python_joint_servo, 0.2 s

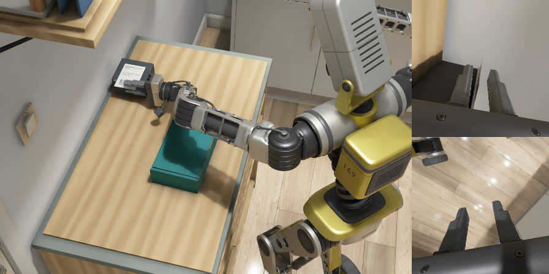R joints 72 66 -59 127 93 -106 -31, 344 -259 156, 0 0 -100, 100 0 0, 34. L joints 82 28 -125 61 9 -76 -143, 674 391 85, 70 71 -7, 4 5 100, 22. Torso joints 415. Base. Camera -610 844 1452, 54 -32 -78, -51 -86 0
right.servo_j([1.262, 1.146, -1.038, 2.209, 1.615, -1.845, -0.541])
right.gripper.move(0.034)
left.servo_j([1.431, 0.481, -2.184, 1.057, 0.151, -1.330, -2.488])
left.gripper.move(0.022)
torso.move(0.415)
base.move(0.000, 0.000, 0.000)

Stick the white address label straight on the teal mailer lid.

left.servo_j([1.435, 0.485, -2.185, 1.066, 0.151, -1.334, -2.488])
left.gripper.move(0.017)
